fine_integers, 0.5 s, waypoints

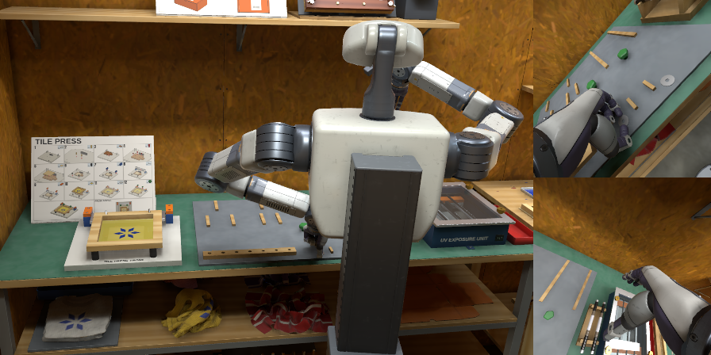R 611 -125 405, 0 0 -100, 100 0 0, 96, tips 15 -12 123, 21 106 124, 4 106 125, -13 107 122, -28 104 102. L 394 76 5, 0 0 -100, -100 6 0, 8, tips 17 -30 107, 18 -62 108, 6 -43 69, -10 -40 61, -21 -39 55. Base. Camera -1201 210 869, 93 3 -36, 4 -100 4
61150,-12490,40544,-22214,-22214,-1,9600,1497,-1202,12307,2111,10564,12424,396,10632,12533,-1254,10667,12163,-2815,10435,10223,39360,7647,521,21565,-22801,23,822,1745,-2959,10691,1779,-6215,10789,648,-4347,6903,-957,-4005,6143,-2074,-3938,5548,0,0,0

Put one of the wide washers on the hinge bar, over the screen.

61162,-12488,40538,-22212,-22214,-1,9600,1492,-1200,12307,2113,10562,12425,393,10631,12533,-1256,10666,12164,-2816,10434,10224,39406,7740,1323,21566,-22798,2,0,1732,-3486,10305,1884,-5460,10406,649,-4350,6424,-952,-4097,5680,-2111,-4040,5230,-19,88,4
